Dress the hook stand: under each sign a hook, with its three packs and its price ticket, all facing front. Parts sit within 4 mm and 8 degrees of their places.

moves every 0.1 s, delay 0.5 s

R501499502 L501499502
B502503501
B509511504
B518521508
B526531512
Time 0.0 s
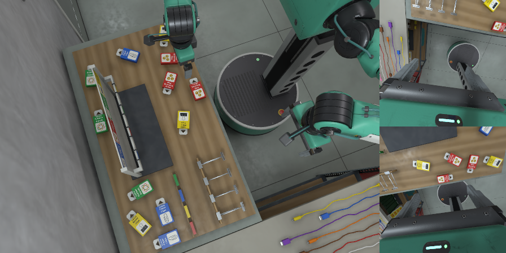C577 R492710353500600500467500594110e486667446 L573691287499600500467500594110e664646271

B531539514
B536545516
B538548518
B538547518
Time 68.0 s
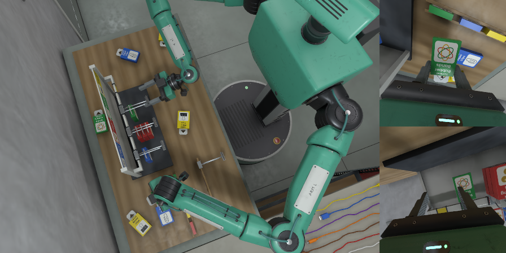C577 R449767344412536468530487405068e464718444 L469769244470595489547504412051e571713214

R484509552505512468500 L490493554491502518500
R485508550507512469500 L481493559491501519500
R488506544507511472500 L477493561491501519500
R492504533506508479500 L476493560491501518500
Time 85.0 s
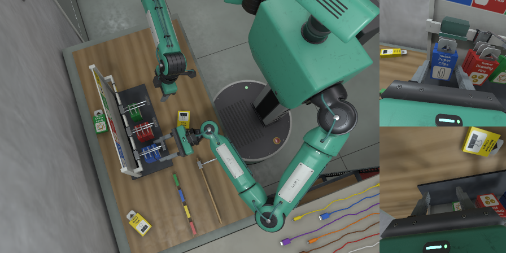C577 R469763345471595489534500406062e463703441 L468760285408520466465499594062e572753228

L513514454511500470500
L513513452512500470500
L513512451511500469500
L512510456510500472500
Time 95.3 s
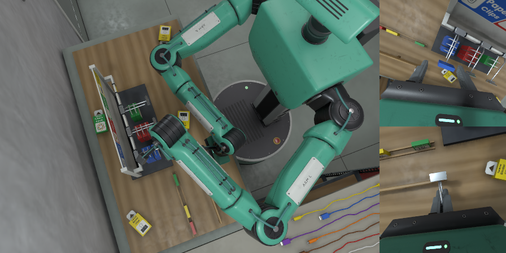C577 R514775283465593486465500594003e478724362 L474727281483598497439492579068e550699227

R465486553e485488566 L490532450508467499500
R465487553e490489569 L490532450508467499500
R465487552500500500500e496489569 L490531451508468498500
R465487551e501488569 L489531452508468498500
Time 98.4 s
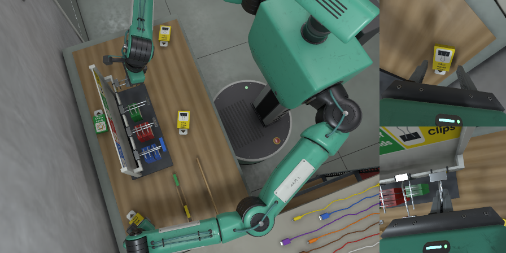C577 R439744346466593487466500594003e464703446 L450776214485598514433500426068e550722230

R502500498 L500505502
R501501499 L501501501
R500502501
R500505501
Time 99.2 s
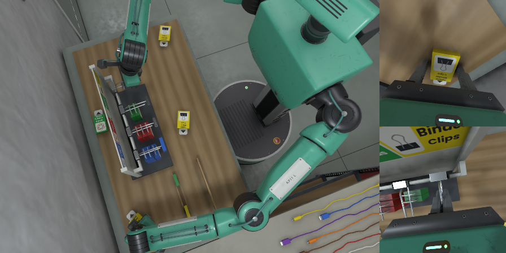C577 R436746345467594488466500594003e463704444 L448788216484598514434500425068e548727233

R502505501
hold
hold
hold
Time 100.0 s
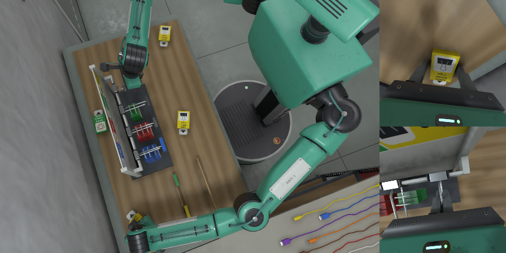C577 R436752345467594488466500594003e464707445 L448788216484598514434500425068e548727233

hold
L501499501500500501496
R502497500 L501497501
R503494501 L502492501
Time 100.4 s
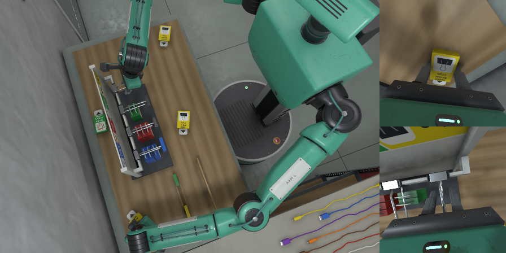C577 R436752345467594488466500594041e464707445 L449788216484598514434500425051e548727232

R505487502 L503486502499502501500
R508479503500499500500 L506481505498506503500
R510472504501497499500 L511479510496513506500
R512465507501494499500 L517479517494521509500
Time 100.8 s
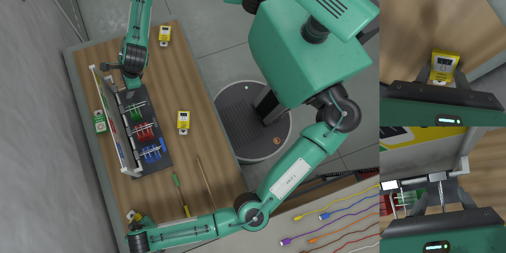C577 R436752345467594488466500594068e464707445 L448788216483598514434499425051e548727233

R514465514502490498500e504483512 L522483522491528512500e538500474
R517471524503486497500e508484522 L526488526488532513500
R522479535502483497500 L527490528485535514500
R526489545502481496500 L527490529483535514500
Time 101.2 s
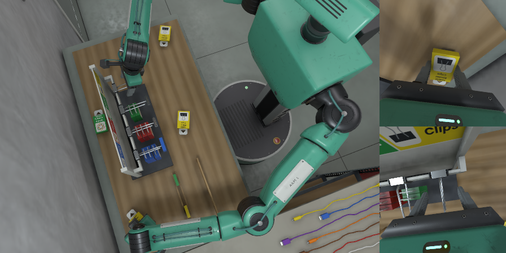C577 R438746346468594488464500593068e464705445 L450782217481597513429495430051e551726229

R526496548502482496500 L527489529482534513500
R524500544502484497500 L528490529481534512500e532495488
R519500534501488498500 L528490528479534512500e529493490
R513500522501492499500 L527490527477532511500e526494492
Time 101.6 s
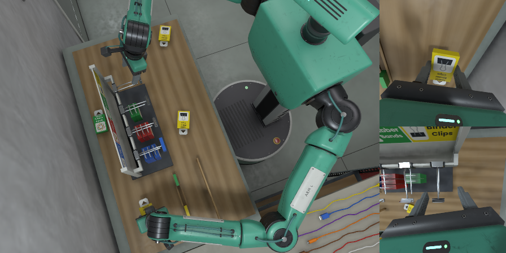C577 R445732354473595486449498586068e466698451 L459776227468594507410472468051e568726218

R508501512501495499500 L527491527476531510500e522495494
R504500505 L527490527475530510500e522493494
L524491527473528509500
L520491529472527508500
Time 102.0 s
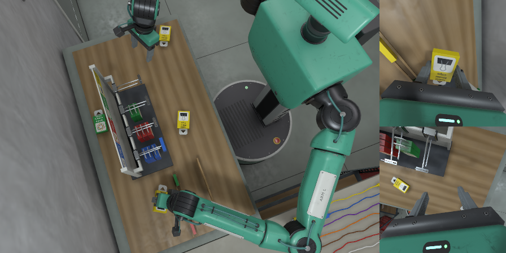C577 R455730373481597482429499570068e476699471 L471771240452588501416453526051e585725211

L513492533470527508500
L504494535469526508500
L495495536468524507500
L489496537467522506500e461503510
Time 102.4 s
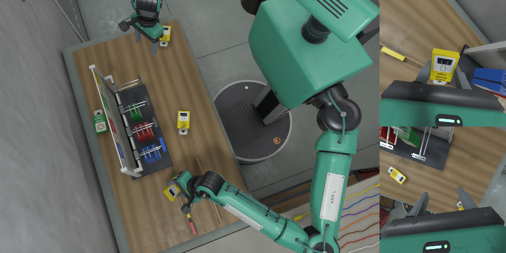C577 R458731378484597481424500566068e480700478 L483767251438578495447462576051e596722207

L487497539466521506500e455501513
L487497539465520505500
R501499500 L487496539464519504500
L487496539463518504500
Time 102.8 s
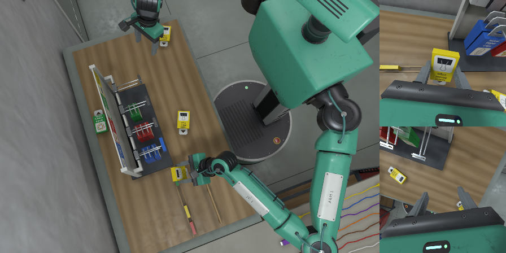C577 R458730378484597482425500566068e480700478 L487765266426566489485501599051e596722207

L487497539463515504500e447492528
L487497539462514503500e446489533
L487496539461512502500e446486538
L488497539461511502500e447483544
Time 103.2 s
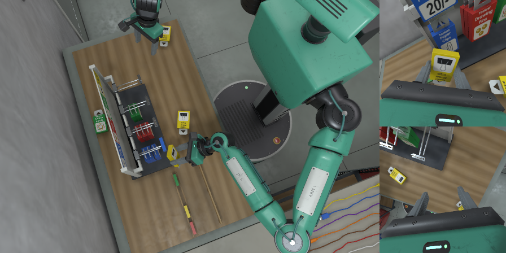C577 R458731378484597482425500566068e480700477 L481764282416552482514551585051e578723213

L489496538460509501500
L489496538460507501500
L489496538460505501500e458481556
L489496538460504500500e462480562
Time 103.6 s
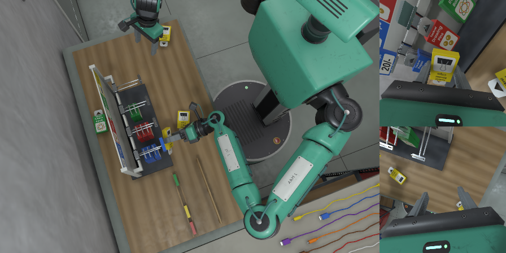C577 R457731378484597482425500566068e480699477 L475763300409535477525589539051e555721225

L488496539459502499500
L489496539460500499500
L489495539460499499500e483504553
L490496538460497499500e490521542
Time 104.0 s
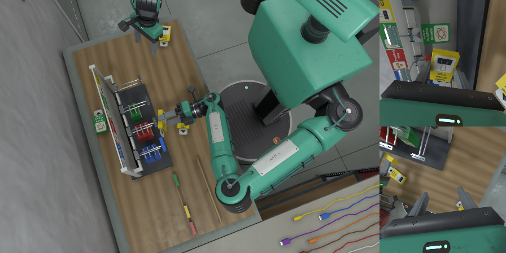C577 R457731378484597482425500566068e480700477 L469762317406518472524594478051e533713246

L489497535462495499500e494526536
L487497532465495498500e497525531
L486496524471495498500e500522521
L486498515480496499500e501518514
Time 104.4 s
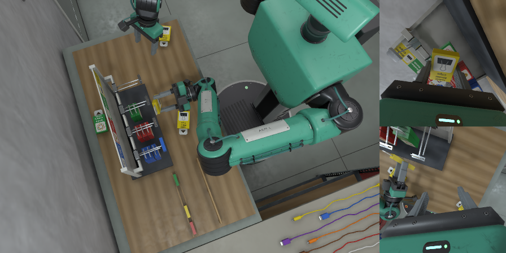C577 R457731378484597481425500566068e480700477 L463760334405500469524563426051e519706274

L487498506489498500500e501511506
L491499500e502509497
L495499497e502507495
L499499498500500500500e501503497
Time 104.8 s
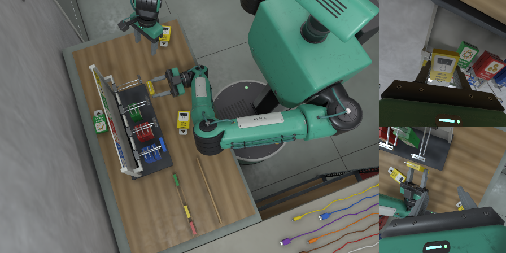C577 R457731378484597481425500566068e480700477 L457759349407484466532515406051e516715291

hold
hold
hold
L501499499
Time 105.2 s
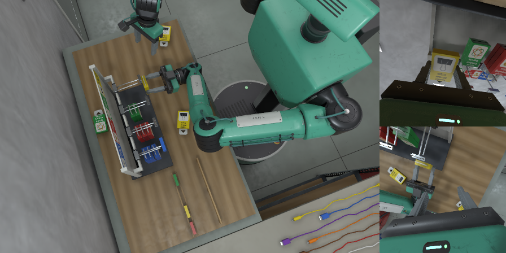C577 R457731378484597481425500566068e480700477 L452759352408479466535501406051e516721294

hold
R502499499
hold
R502499499
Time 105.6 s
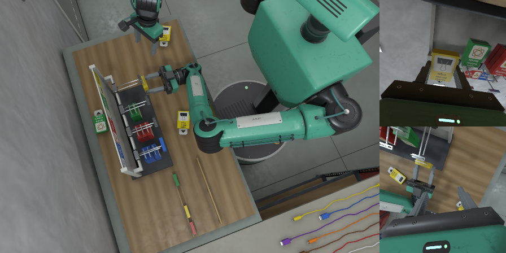C577 R457731378484597481425500566068e480700477 L451759352408479466535501406051e516722293

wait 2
L498499497500501500500e501503496
L494499495e502506493
L492499495e503508492
L493499497e503508494
L493500497e502507497
L491499496499500500500e503509495
L488499494e504513493
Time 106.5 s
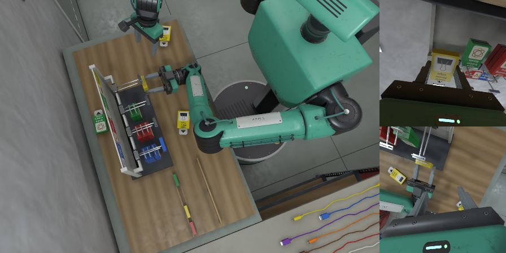C577 R458731378484597481425500566068e480700477 L451759351408480466534501406051e516722292

L485501493e505516494
L483501492e505516495
L484501493e503510498
L484500493
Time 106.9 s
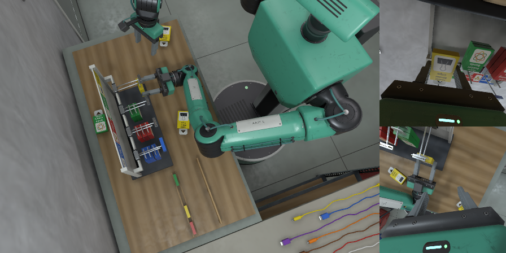C577 R458731378484597481425500566068e480700477 L447759349408480466534501406051e517725290

L484500494
L489500495
L495501497
hold
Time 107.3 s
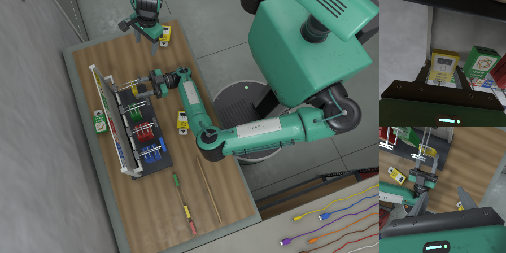C577 R458731378484597481425500566068e480700477 L440760347408480466535500406051e519731287

hold
hold
hold
hold
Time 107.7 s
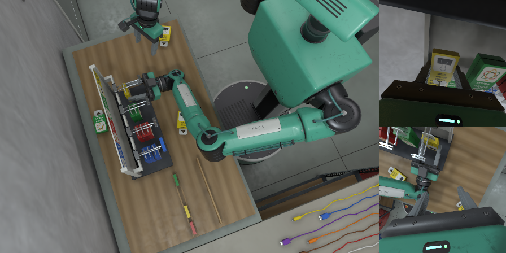C577 R458731378484597481425500566068e480700477 L433760344408479467534500406051e520732287

hold
hold
L501499499500500500511
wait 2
L502498499
L505498500
L509499502
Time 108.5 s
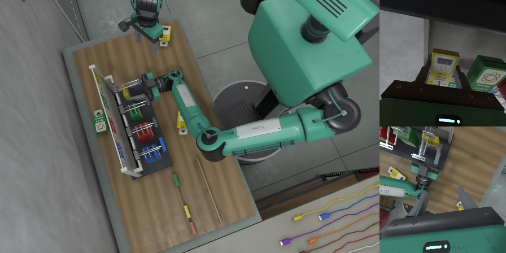C577 R458731378484597481425500566068e480700477 L432761344408480467534500406051e520732287

L516499505
L525499507
L532500503501500499500e507513489
L535501493502500496500e510514478
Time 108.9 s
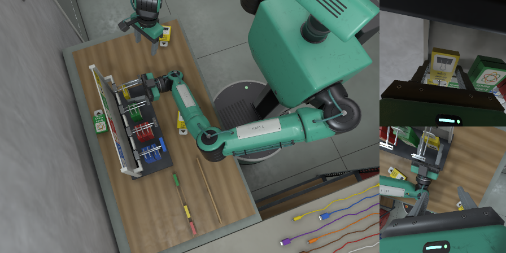C577 R458731378484597481425500566068e480700477 L432760344408480467534500406062e520732287

R503501496501499500500 L533502477502499494500
R506505491502498500500 L531504461503499491500
R510511484504495500500 L528505449504500489500
R516519475506492499500 L527506441505500487500e524489439
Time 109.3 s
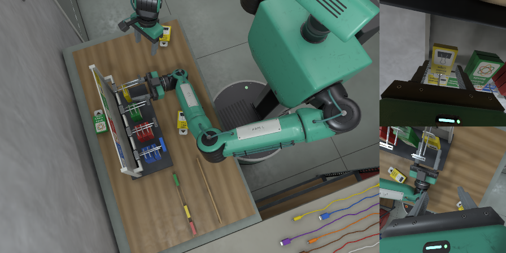C577 R458731378484597481425500566068e480700477 L438760346408480467534500406062e520732286

R522526467507489499500 L526506438506500487500e529486440
R526532460509487499500 L526506437505499486500e535484439
R528534457510486498500 L527507438505499486500e540483442
R528536456510485497500 L527507438505500486500e545481445
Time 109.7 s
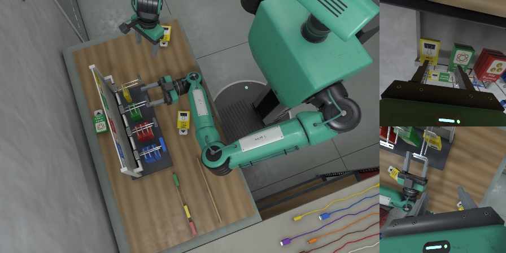C577 R458732376484597482424499565068e479700475 L453762337407490466534500406062e525736272

R527535456509485497500 L527506439505500487500e549478449
R528535456509485496500 L528505440505499487500e553477453
R528534456508485496500 L528506440505499486500e556474458
R528535456508485496500 L528506440505500486500
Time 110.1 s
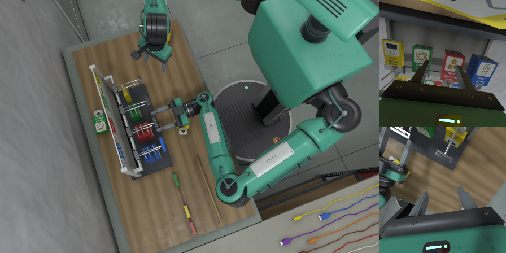C577 R467743363488599491415494552068e469702460 L464765312407512466534500406062e538730245

R526532460508486495500 L528506440505500486500
R523528466506488495500 L528506441505500486500
R518521473504490496500 L528505441505500486500
R512514483503494498500 L528505442505500486500
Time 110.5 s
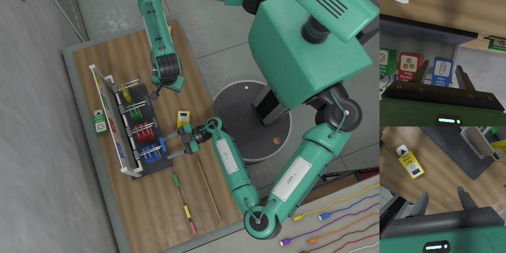C577 R478759343494600504405493530068e461708432 L475768285411533468534500406062e559721222

R506507492501497499500e502504489 L528505442505499486500e552478493
Re501500495 L529505441505499486500e547480497
L526504447504500487500e539484499
L524503452504500488500
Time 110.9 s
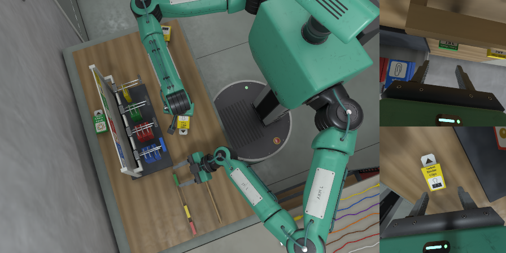C577 R489773325499599515400498509068e461715406 L487771258420553471534500406062e587710208

L519503463503500491500
R501500501 L513502476502500494500
L507500487501500496500
L503499496
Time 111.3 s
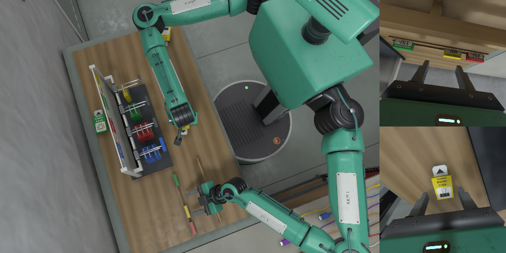C577 R493778320500598517400500502068e462718399 L499774232433570476535501406062e611701204

hold
hold
hold
hold
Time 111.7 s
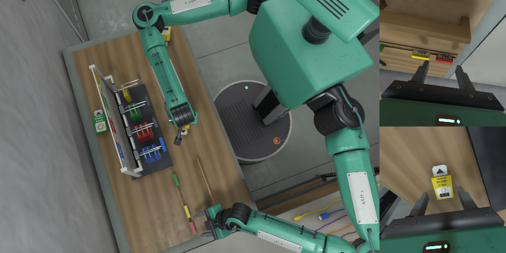C577 R493778320500599517400500502068e462717399 L508776215443580480534501406062e622698204

hold
R499499503 L499499503
hold
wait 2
R501504502
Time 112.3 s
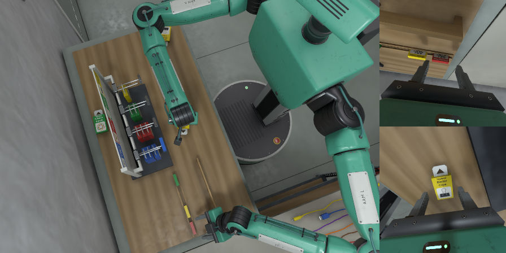C577 R493778320500599517400500502068e462717399 L508776214444581480534500406062e623697204

R501509503
R500516505
R500520506
R500520505
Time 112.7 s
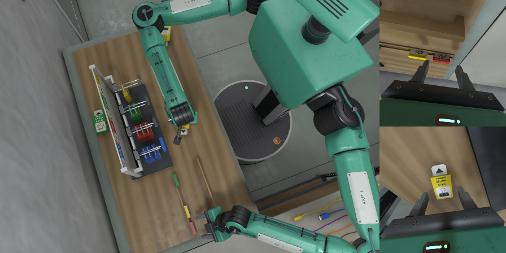C577 R492778320500599517400500502068e462717399 L508776214445581480534500406062e622697204

R501517504
R501512503
R500506502
R500502502
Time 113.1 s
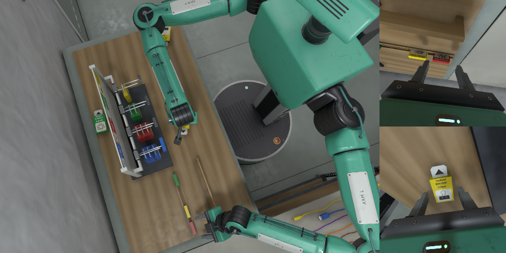C577 R493783321501598517400500502068e462720400 L508776214444581480534500406062e622697204

hold
hold
R501500501500500500480
hold
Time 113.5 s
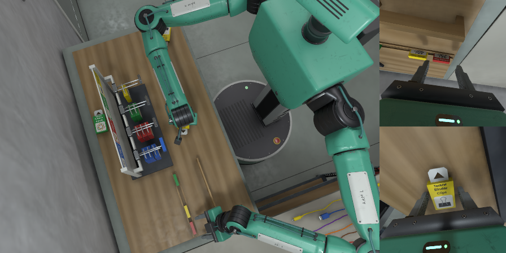C577 R493790323501599517400500502068e463724401 L508776214445581480534500406062e622697204

hold
hold
R501497501
R501493501500500500496
R499487503499501502500
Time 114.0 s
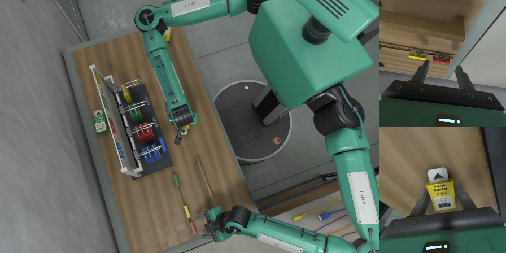C577 R493790323501599517400500502054e463724401 L508776214445581480534500406062e622697204

R496481505498503505500
R492479508496507510500
R487479512493512516500
R482483517489515520500
R479486520486517523500e496487525
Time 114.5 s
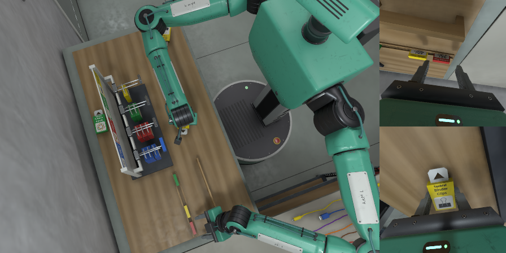C577 R493789323501598517400500502051e463724401 L508776214445581480534500406062e622697204

R478487521483519524500
R477486520481519525500
R477486520479517523500
R478487521477516522500
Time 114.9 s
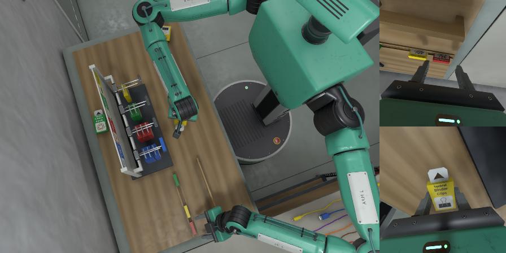C577 R489781325487599512402486514051e461718406 L508776214444581480534500406062e622697204

R479486521475515521500
R479485521473513521500e505509534
R479484520472511520500e507511536
R479483520470509519500e510513539
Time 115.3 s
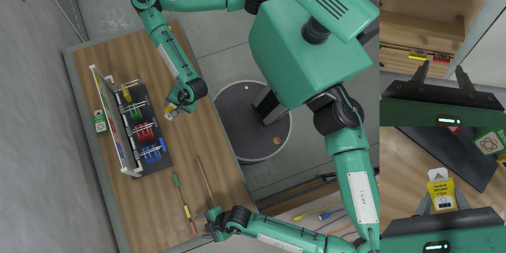C577 R479775334454589496420461546051e460715417 L508776214444581480534500406062e623698204

R479484520471507517500e512512539
R479485517473505515500e512509535
R480487512478503513500e510507528
R481491507484501509500e508503520
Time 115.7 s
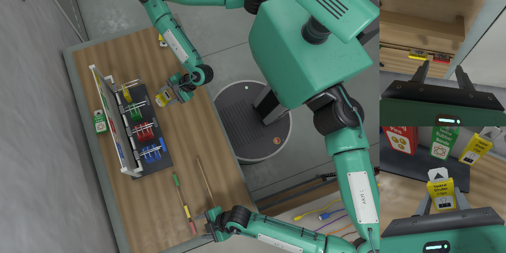C577 R469769342426565480447463576051e462718432 L508776214444581480534500406062e622698204

R485495502491500505500
R489497499496500502500
R494498499
R498499500
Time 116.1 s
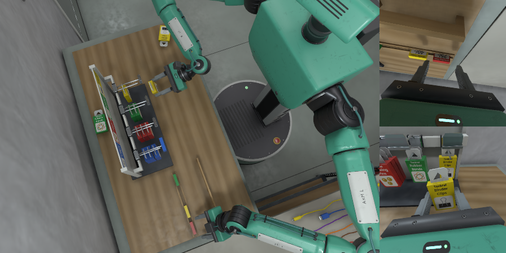C577 R460763350411533469463488592051e467723448 L508776214444581480534500406062e622698204

hold
hold
R496499499 L498502501500500500494
R492500497 L495507500
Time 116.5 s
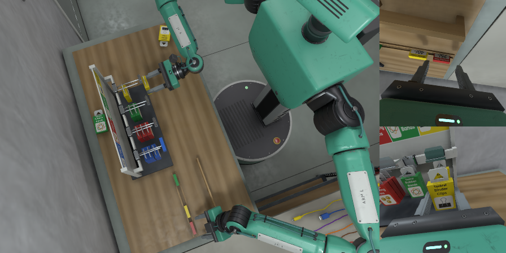C577 R453760352408520465465500594051e469724454 L508776214445581480534500406062e622698204

R491500497 L491513499499499501500
R492500498 L488516499
R492500498 L489516498
R491500497e497495497 L490513498
